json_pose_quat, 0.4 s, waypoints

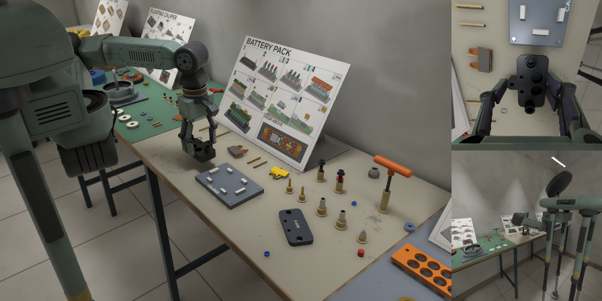R 531 43 59, 1 0 -100, -100 -5 -1, 72. Base. Camera 89 -738 572, 48 71 -52, 81 -58 -5
{"arm": {"position": [0.531, 0.043, 0.059], "rotation": [0.002, -0.725, 0.689, -0.003], "gripper": 0.072}, "base": [0.000, 0.000, 0.000]}

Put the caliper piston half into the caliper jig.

{"arm": {"position": [0.527, -0.033, 0.107], "rotation": [-0.001, -0.720, 0.694, 0.002], "gripper": 0.061}}
